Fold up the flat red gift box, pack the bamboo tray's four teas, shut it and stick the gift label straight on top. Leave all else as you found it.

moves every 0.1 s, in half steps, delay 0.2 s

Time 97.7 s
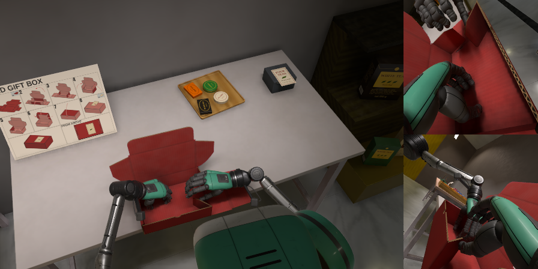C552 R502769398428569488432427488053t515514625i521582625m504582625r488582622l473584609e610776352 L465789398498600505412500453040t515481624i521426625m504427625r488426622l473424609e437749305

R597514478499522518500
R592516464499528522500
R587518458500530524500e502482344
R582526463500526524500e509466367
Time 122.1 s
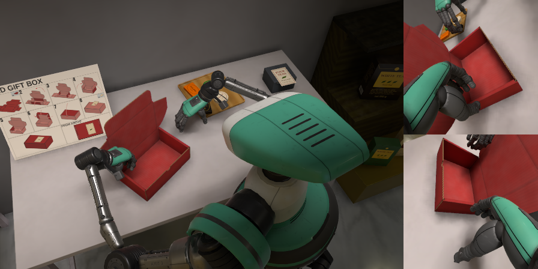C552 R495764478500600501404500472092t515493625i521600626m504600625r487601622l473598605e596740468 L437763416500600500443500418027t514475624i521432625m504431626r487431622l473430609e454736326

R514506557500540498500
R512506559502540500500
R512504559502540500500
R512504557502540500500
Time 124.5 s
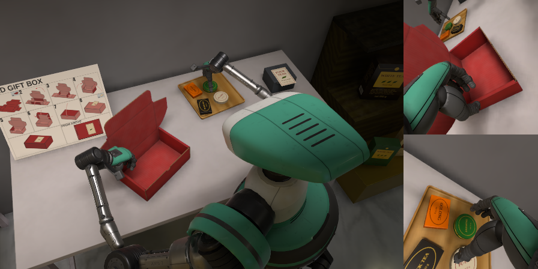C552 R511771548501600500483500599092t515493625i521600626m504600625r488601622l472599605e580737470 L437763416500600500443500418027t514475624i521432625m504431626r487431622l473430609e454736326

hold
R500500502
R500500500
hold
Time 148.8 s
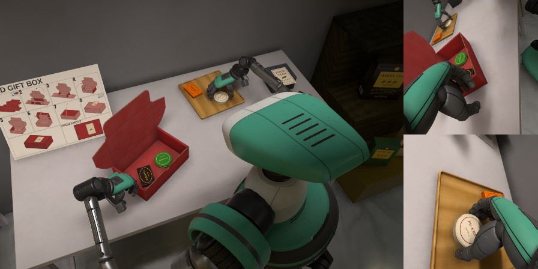C552 R525787535500600500400500496074t515502624i521591625m504591625r488591622l472593608e597735471 L442763390500600500443500418027t515475624i521432625m504431626r487431622l473430609e458736299

Rt500504500i500495500m500495500r500495500l500496501
Rt500504500i500495500m500495500r500495500l500495501
Rt500504500i500495500m500495500r500495500l500495500
Rt500501500i500499500m501500500r500495500l500495500
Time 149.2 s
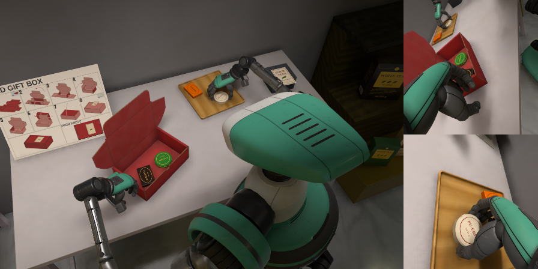C552 R525787535500600500400500496065t515506624i521586625m504586625r488586622l472588609e597735471 L442763390500600500443500418027t515475624i521432625m504431626r487431622l473430609e458736299

Rt500506500i500498500m500499500
Rt500511500i500496500
Rt500513500i500495500m500497500
Ri500493500m500495500r500499500l500499500
Rr500498500l500498500
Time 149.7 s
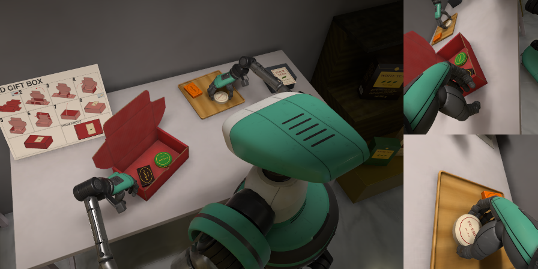C552 R525787535500600500400500496062t515508625i521585625m504586625r488581622l473583609e597735471 L442763390500600500443500418027t515475624i521432625m504431626r487431622l473430609e458736299

Rm500495499
hold
R500494500
R500468500
R498438496
R482424477
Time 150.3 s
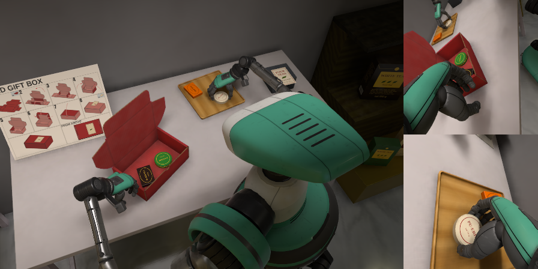C552 R525785535500600500400500496062t515508625i521585626m504585625r488579622l473581609e598734471 L442763390500600500443500418027t515475624i521432625m504431626r487431622l473430609e458736299

R465428452e526482504
R447446427
R438464416
R434478410500498500500
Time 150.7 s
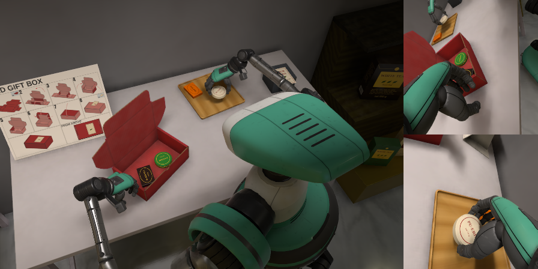C552 R519771527500600501400500497062t515508625i521584626m504585625r488579622l473581609e602731472 L442763390500600500443500418027t515475624i521432625m504431626r487431622l473430609e458736299

R434478410
R434478410
R434476410t501512500
R434478410498498502500
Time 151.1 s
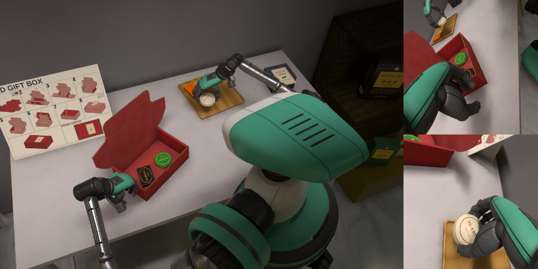C552 R506767509500600501400500496062t515508625i521584626m504585625r488579622l473581609e601733471 L442763390500600500443500418027t515475624i521432625m504431626r487431622l473430609e458736299

R436478410
R438484408
R438486406500496500500
R440490404500494502500
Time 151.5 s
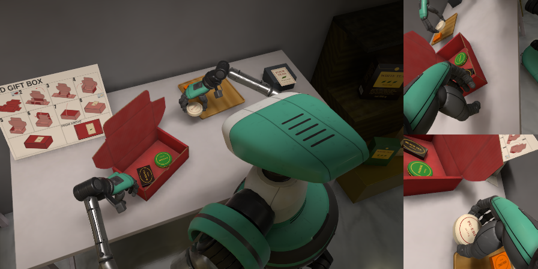C552 R492762491500600501400500495062t516508625i521585626m504585625r488579622l473581609e594736471 L442763390500600500443500418027t515475624i521432625m504431626r487431622l473430609e458736299

R442494402498494502500
R444496401498494500500
R442494404500492500500
R442494404500492500500
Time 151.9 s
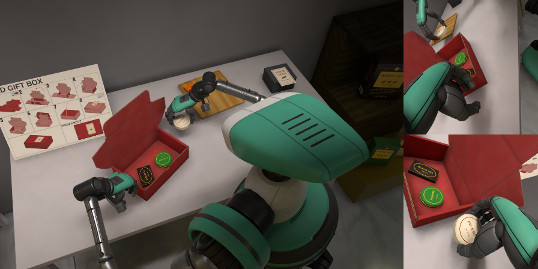C552 R480761471499600501400499491062t516508625i521585626m504585625r488579622l473581609e584741468 L442763390500600500443500418027t515475624i521432625m504431626r487431622l473430609e458736299

R444496405500494502500
R450496413500494500500
R459496428
R475496458
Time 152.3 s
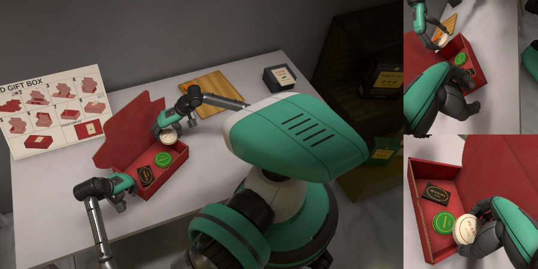C552 R469760452500600501401500486062t516508625i521585626m504585625r488579622l473581609e571744464 L442763390500600500443500418027t515475624i521432625m504431626r487431622l473430609e458736299

hold
hold
hold
hold
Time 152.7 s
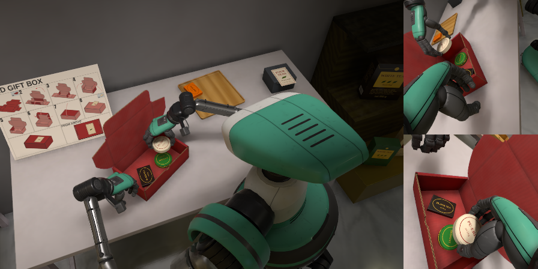C552 R465760447500600501401500486062t516508625i521585626m504585625r488579622l473581609e567744463 L442763390500600500443500418027t515475624i521432625m504431626r487431622l473430609e458736299

R500530500
R500560500
R502582500
R502582500
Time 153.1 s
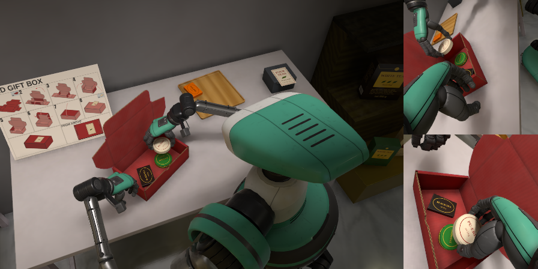C552 R465766447500600501401500486062t516508625i521585626m504585625r488579622l473581609e568746462 L442763390500600500443500418027t515475624i521432625m504431626r487431622l473430609e458736299

R502570500
R500550500
R500532500
R502524498
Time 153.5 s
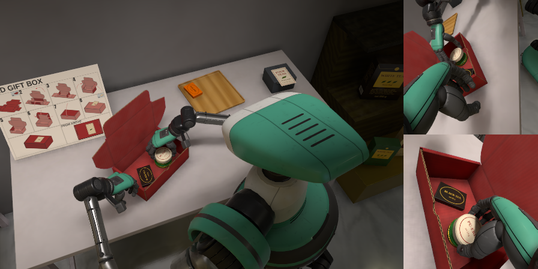C552 R465780447500600501401500486062t516508625i521585626m504585625r488579622l473581609e572750459 L442763390500600500443500418027t515475624i521432625m504431626r487431622l473430609e458736299

R500514500
hold
hold
hold
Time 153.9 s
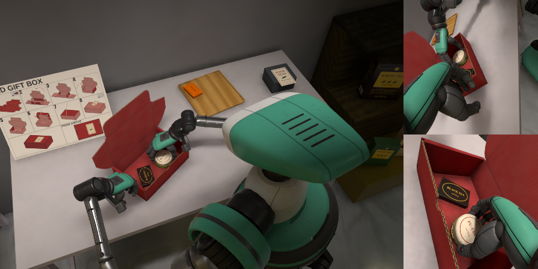C552 R465783447500600501401500486062t516508625i521585626m504585625r488579622l473581609e572750458 L442763390500600500443500418027t515475624i521432625m504431626r487431622l473430609e458736299

Rt501509500i499495500m500497500
Rt500503500i500498500m500499500
Rt500499500i500501500m500501500r500501500l500501500
Rt500499500i500502500m500501500r500502500l500502500
Rt500499500i500502500m500502500r500503500l500503500
Rt500498500i500502500m500503500r500503500l500503500
Rt500494500i500506500m500507500r500507500l500506500
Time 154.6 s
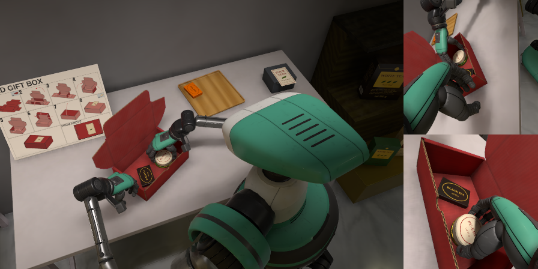C552 R465783447500600501401500486066t516506625i521586626m504586625r488581622l473583609e572750458 L442763390500600500443500418027t515475624i521432625m504431626r487431622l473430609e458736299

Rt499493500i500507500r500513500l500509499
Rt499496500i500505500r500511500
Rl500505498
R502494500
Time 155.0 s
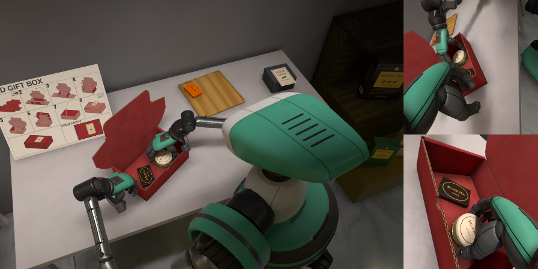C552 R465784447500600501401500486079t515500625i521593626m504593625r488591622l473591609e572750458 L442763390500600500443500418027t515475624i521432625m504431626r487431622l473430609e458736299

R500466500
R500434500
R500406502
R506400506500502500500t500496500i500504500m500505500r500504500l499505498
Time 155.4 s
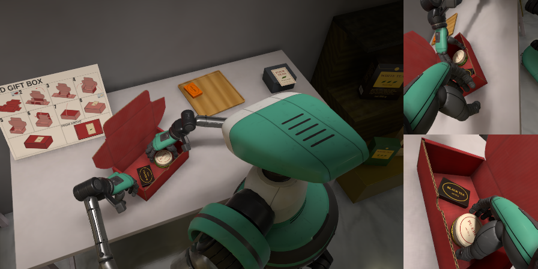C552 R465779447499600501401500486079t515499625i521594626m504594625r488595622l473593608e571749460 L442763390500600500443500418027t515475624i521432625m504431626r487431622l473430609e458736299

R528422528500512500500t500494500i500507500m500507500r500506500l499507497
R555456553500522500500
R575488569500530498500i500502500
R581504577500532500500
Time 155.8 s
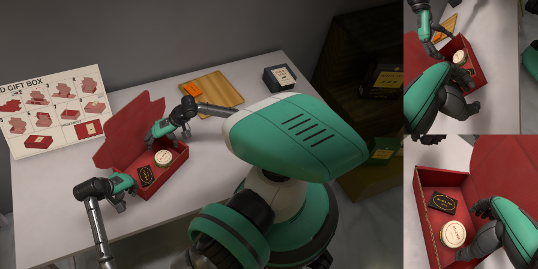C552 R469762450499600501400499491090t515494625i521600626m504599625r487599622l472599605e574745464 L442763390500600500443500418027t515475624i521432625m504431626r487431622l473430609e458736299

R576512583500534500500
R566514590500536498500
R548514597500538498500
R535514604500538498500
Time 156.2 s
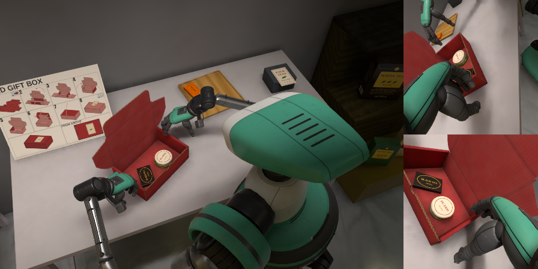C552 R485763466499600501401499515092t515494625i521600626m504600625r487600622l472600604e591743466 L442763390500600500443500418027t515475624i521432625m504431626r487431622l473430609e458736299

R527514608500536500500
R523516611500536500500
R519514611502536500500
R515512611502536500500
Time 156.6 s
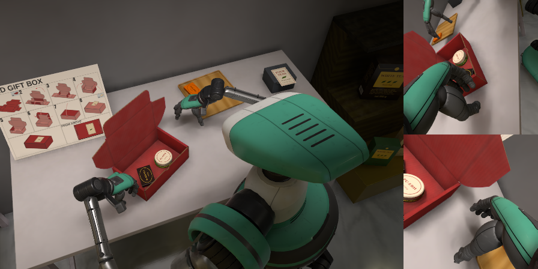C552 R492766488499600500408499540092t515494625i521600626m504600625r487600622l472600604e597740467 L442763390500600500443500418027t515475624i521432625m504431626r487431622l473430609e458736299

R507512612502532500500
R499512612502528500500
R491510613502526500500
R489508613502526500500
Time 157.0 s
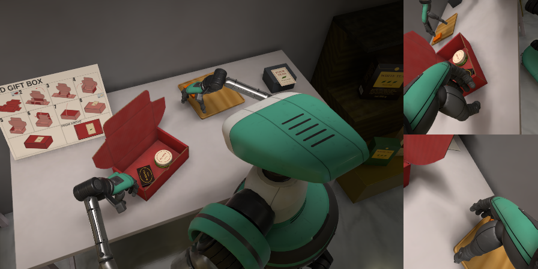C552 R495769510500600500420500561092t515494625i521600626m504600625r487600622l472600604e592739469 L442763390500600500443500418027t515475624i521432625m504431626r487431622l473430609e458736299

R487508613502524500500
R487508611502524500500
R488508599502522500500
R489506581502518500500
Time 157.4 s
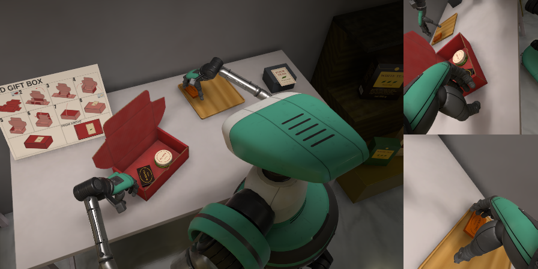C552 R493771534500600500432500574092t515494625i521600626m504600625r487600622l472600604e579736471 L442763390500600500443500418027t515475624i521432625m504431626r487431622l473430609e458736299

R493502549504510500500
hold
hold
hold
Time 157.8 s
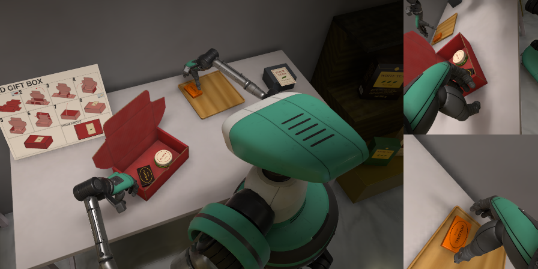C552 R491772548500600500441500581092t515494625i521600626m504600625r487600622l472600604e570732472 L442763390500600500443500418027t515475624i521432625m504431626r487431622l473430609e458736299

R498500500
hold
R498516500
R498542498
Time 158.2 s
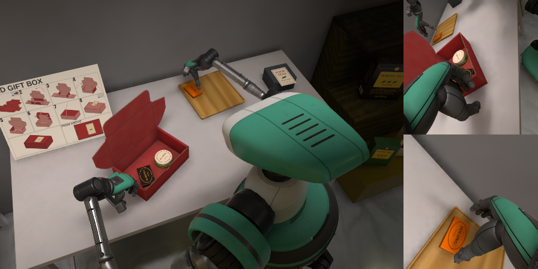C552 R491772548500600501441499580092t515494625i521600626m504600625r487600622l472600604e570732472 L442763390500600500443500418027t515475624i521432625m504431626r487431622l473430609e458736299

R500560498
R500558498
R502540498
R504522494500498500500
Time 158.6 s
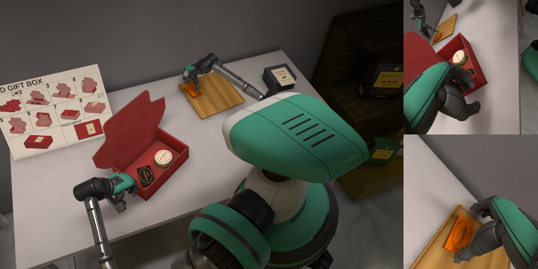C552 R491782547500600501441499580092t515494625i521600626m504600625r487600622l472600604e569735471 L442763390500600500443500418027t515475624i521432625m504431626r487431622l473430609e458736299

R507512492
R507512492
R506512494
hold
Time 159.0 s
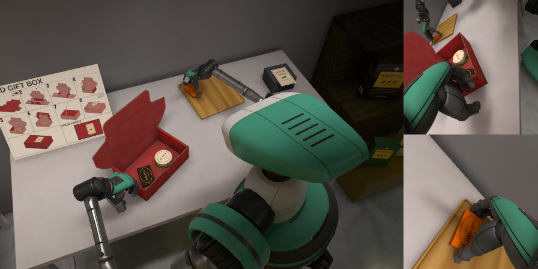C552 R492786546500600501440500580092t515494625i521600626m504600625r487600622l472600604e570736470 L442763390500600500443500418027t515475624i521432625m504431626r487431622l473430609e458736299

R502502498
hold
Rt500503500i500495500m500495500r500495500l500496502
hold
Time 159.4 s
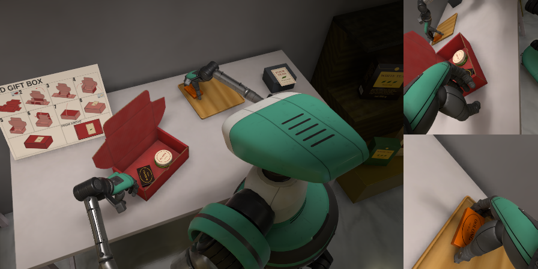C552 R492787546500600501440499580092t515494625i521600626m504600625r487600622l472600604e571737469 L442763390500600500443500418027t515475624i521432625m504431626r487431622l473430609e458736299

Rt500503499m500495500r500495500l500496502
Rt500503499i500496499m500495500r500495500l501496502
Rt500504500i500496500m500495500r500495500l501496502
Rt500500501i500495500m500495500r500499500l500496502
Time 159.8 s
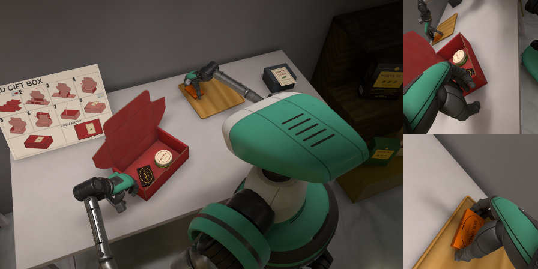C552 R492787546500600501440499580083t515497624i521595626m504595625r487595622l472596607e571737470 L442763390500600500443500418027t515475624i521432625m504431626r487431622l473430609e458736299

Rt500505501i500498500m500500501l500496502
Rt500511501i500497500r500499500
Rt500517501i500496501m500499500
Ri500493501m500497500
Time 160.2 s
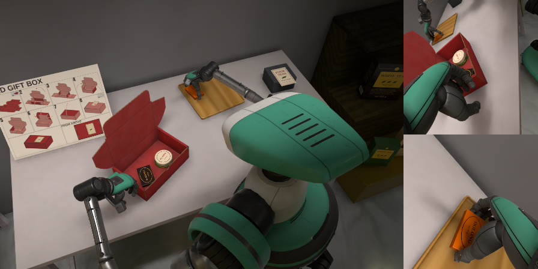C552 R492787546500600501440499580081t515498625i521593625m504594626r487594622l473589609e571737470 L442763390500600500443500418027t515475624i521432625m504431626r487431622l473430609e458736299

Rt499512501m500496500r500497500
Rm500495500
R500500500
hold
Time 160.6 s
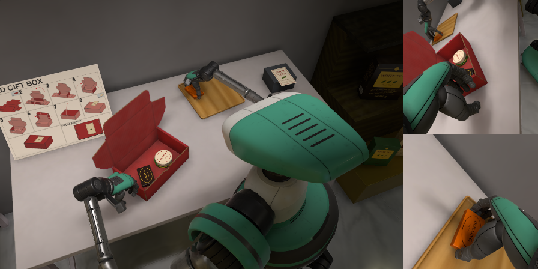C552 R492787546500600501440499580079t515499625i521593625m504593625r487594621l473588609e571737470 L442763390500600500443500418027t515475624i521432625m504431626r487431622l473430609e458736299

hold
R500468500 L478500473
R500438496 L458500447
R496418472 L447500429
R492424440500496500500e536498506 L452500435
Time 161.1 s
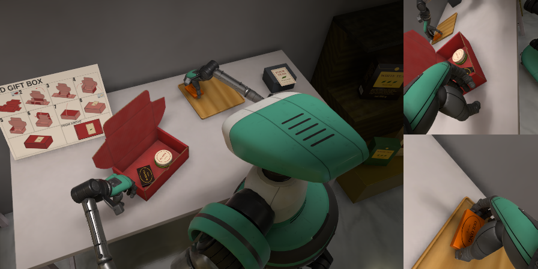C552 R492781546500600501440499580079t515499625i521593625m504593625r487593621l473588609e572736470 L438763385500600500443500418028t515475624i521432625m504431626r487431622l473430609e459734296

R490442414500494500500e542508501 L469498458
R489462398498494500500e540514495 L489498485
R487476389498494500500
R487474389498492500500
